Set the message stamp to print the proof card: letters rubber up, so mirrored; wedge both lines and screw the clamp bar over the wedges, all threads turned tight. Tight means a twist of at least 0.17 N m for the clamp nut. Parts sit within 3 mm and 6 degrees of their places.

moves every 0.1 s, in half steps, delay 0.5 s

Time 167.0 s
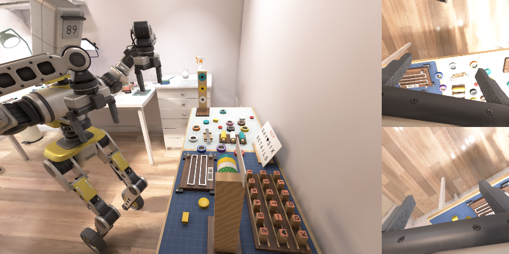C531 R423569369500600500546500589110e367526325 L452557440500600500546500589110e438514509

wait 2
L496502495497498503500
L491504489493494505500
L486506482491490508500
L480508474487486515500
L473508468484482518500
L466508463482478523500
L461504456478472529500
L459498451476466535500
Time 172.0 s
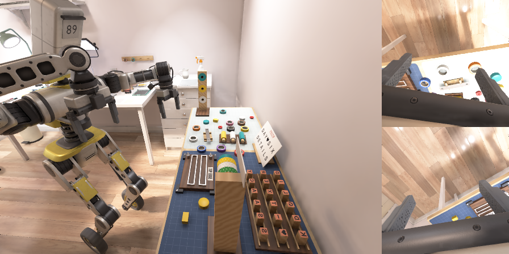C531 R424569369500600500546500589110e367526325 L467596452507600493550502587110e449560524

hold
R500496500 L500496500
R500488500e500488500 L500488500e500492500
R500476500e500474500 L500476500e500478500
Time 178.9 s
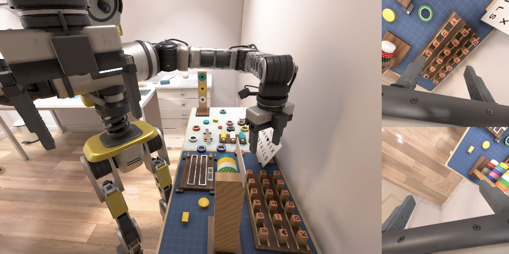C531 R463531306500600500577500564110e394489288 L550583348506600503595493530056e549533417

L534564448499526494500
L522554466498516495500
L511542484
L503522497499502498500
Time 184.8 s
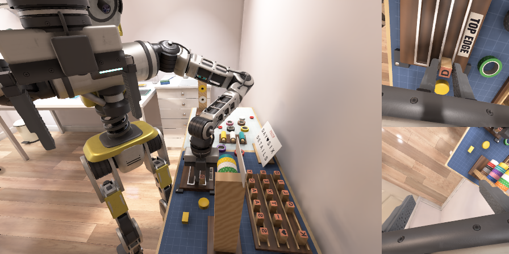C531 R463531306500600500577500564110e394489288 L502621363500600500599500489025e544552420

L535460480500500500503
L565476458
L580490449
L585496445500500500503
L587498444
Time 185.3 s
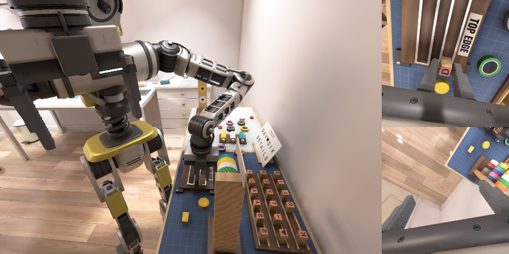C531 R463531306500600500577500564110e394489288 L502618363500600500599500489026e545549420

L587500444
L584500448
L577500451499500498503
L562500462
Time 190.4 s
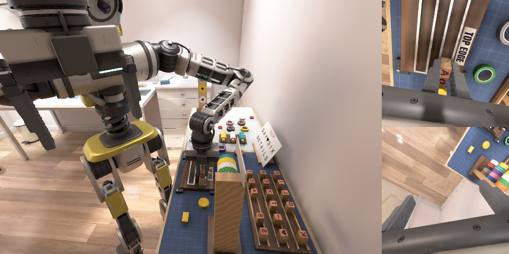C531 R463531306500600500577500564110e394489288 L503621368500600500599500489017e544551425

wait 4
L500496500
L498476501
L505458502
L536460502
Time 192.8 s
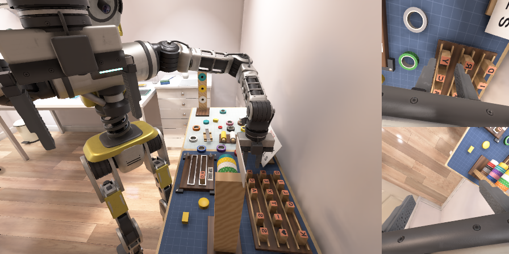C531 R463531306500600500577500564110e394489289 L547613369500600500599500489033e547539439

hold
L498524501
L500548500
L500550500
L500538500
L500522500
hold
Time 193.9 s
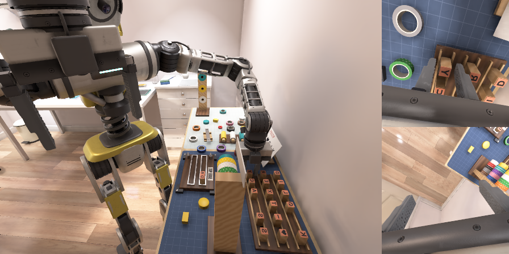C531 R463531306500600500577500564110e394489288 L546623369500600500599500490033e546542437

hold
hold
hold
L500476500
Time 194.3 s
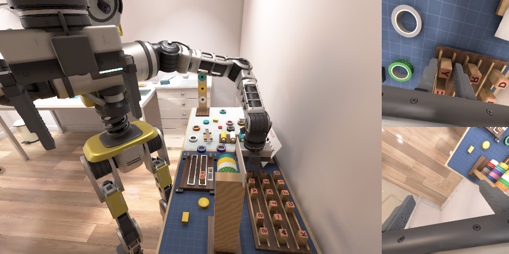C531 R463531306500600500577500564110e394489288 L546624369500600500599500489017e546543437

L498452501
L482438504
L459438505e502476514
L433460508e501484508
L413488512e500498500
L407502513
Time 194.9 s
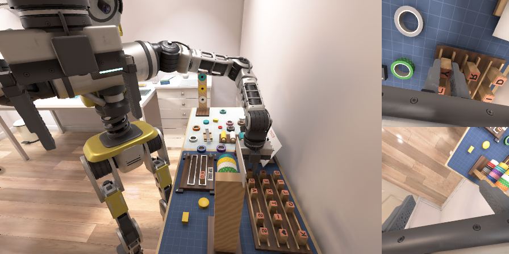C531 R463531306500600500577500564110e394489288 L546618369500600500599500489017e546541438

L405502513
L405500513
L407502513
L422516506
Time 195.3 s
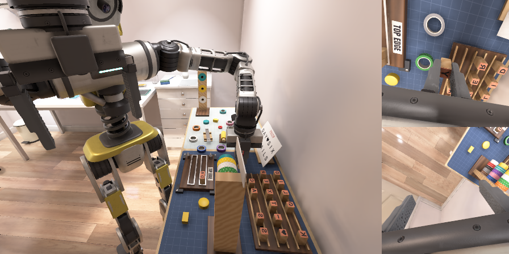C531 R463531306500600500577500564110e394489288 L532610371500600500599500490017e546538440

L442528502
L468534497
L490532493
L500520496
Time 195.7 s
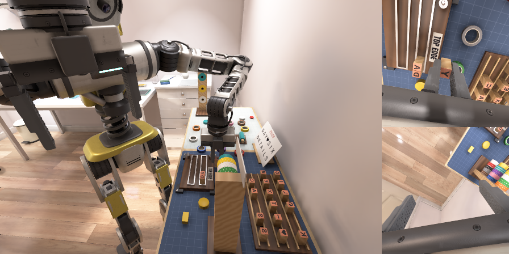C531 R463531306500600500577500564110e394489288 L514610374500600500599500489017e546541438

hold
hold
hold
hold
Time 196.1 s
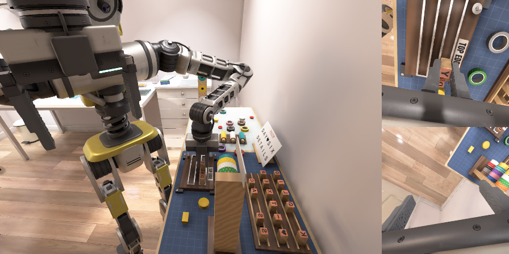C531 R463531306500600500577500564110e394489288 L503617374500600500599500490017e545548431

hold
L502498499
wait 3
L498506496
L499514494
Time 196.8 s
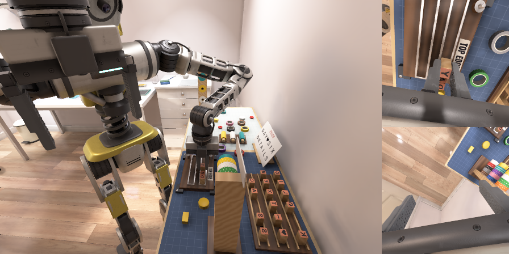C531 R463531306500600500577500564110e394489288 L504617374500600500599500489017e545548431

L500516496
L499514498
L499512498
L501510497
L501506497
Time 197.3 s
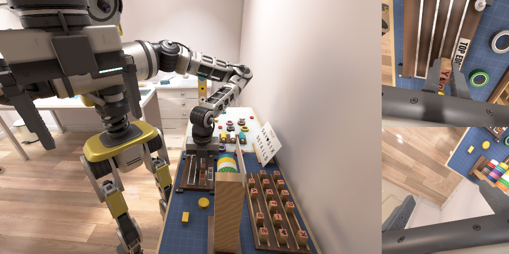C531 R463531306500600500577500564110e394489288 L504619373500600500599500490017e545549430

L500502500
hold
hold
L500500500500500500510
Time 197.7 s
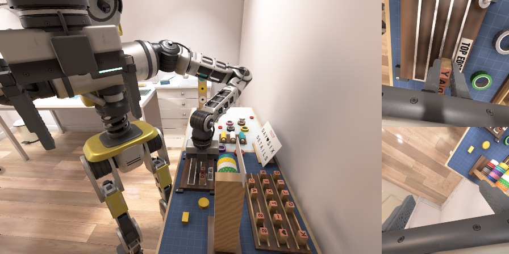C531 R463531306500600500577500564110e394489288 L504621372500600500599500490017e544550430

L500500500500500500508
hold
hold
L500488500
L500464500e507480497
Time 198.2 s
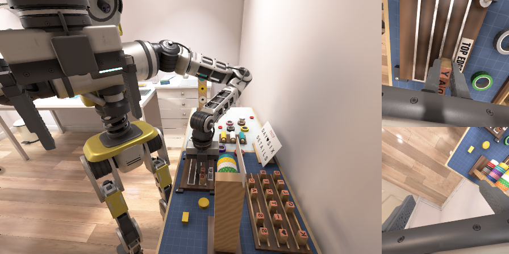C531 R463531306500600500577500564110e394489288 L504621372500600500599500489017e544550430

L518454492
L550466480
L577480471500500500503
L588492466
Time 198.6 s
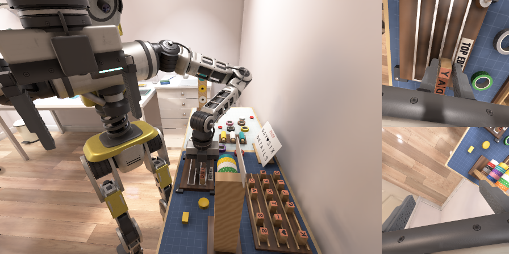C531 R463531306500600500577500564110e394489288 L504621372500600500599500489025e545550430

L591498464
L593500463
L593500463500500500504
L591500464
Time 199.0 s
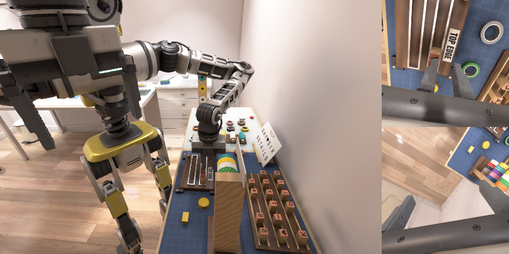C531 R463531306500600500577500564110e394489288 L513613368500600500599500489028e547544431

L589500459
L583500450e501496454
L568500435
L547500418
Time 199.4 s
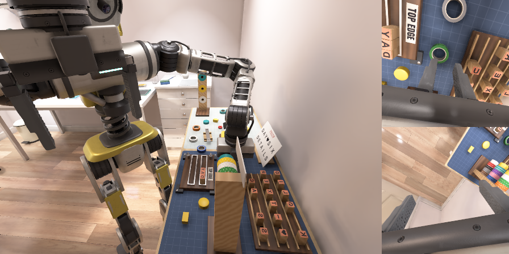C531 R463531306500600500577500564110e394489289 L534613360499600500599501489032e547542430

L525500408499500498503
L506500404
L494500402
L489500406
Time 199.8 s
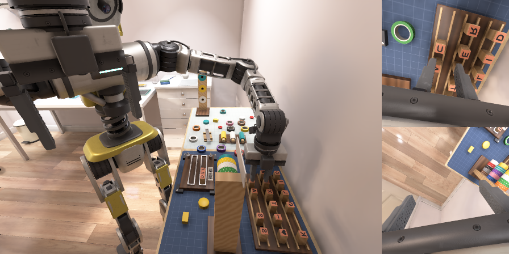C531 R463531306500600500577500564110e394489288 L550613351499600500599501489032e547542423

L489500422
L493500444
L496500467
L498500486
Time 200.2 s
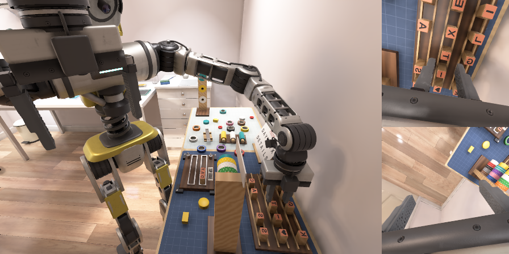C531 R463531306500600500577500564110e394489288 L555613331499600500599501489035e544543403

hold
L500500500
hold
L500514500
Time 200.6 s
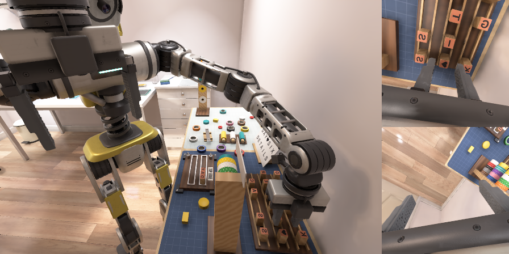C531 R463531306500600500577500564110e394489288 L553613315500600500599500489035e534544383

L500538500
L499548498
L500544500
L500530500
L500514500
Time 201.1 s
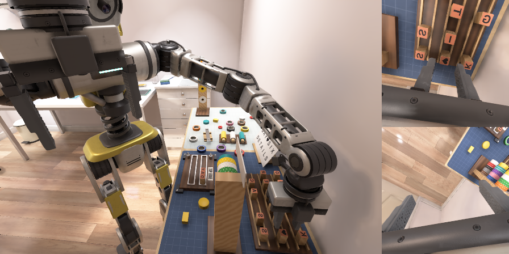C531 R463531306500600500577500564110e394489288 L553613315500600500599500489035e533544383

hold
hold
L500500500500500500465
hold
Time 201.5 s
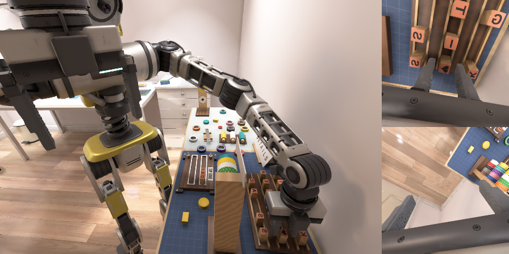C531 R463531306500600500577500564110e394489288 L553622315500600500599500489035e530549380

hold
hold
hold
hold
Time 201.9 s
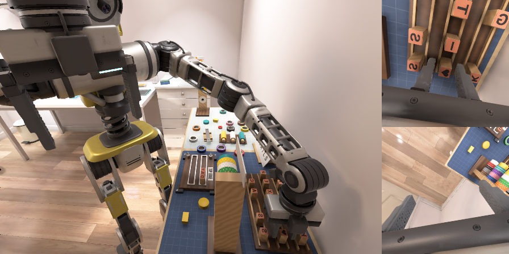C531 R463531306500600500577500564110e394489288 L553623314500600500599500489035e529549380

L500474500
L502448504e525470517
L504436524
L505440550
L508464577
L509488594
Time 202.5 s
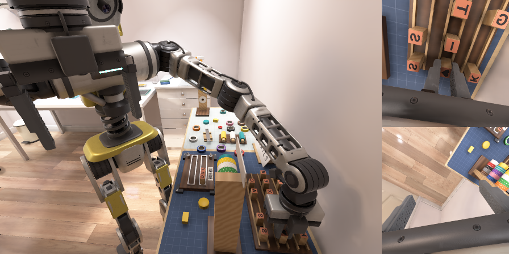C531 R463531306500600500577500564110e394489288 L553623314500600500599500489017e529549380

L506500602
L500500600
L482502598e520488594
L461502589
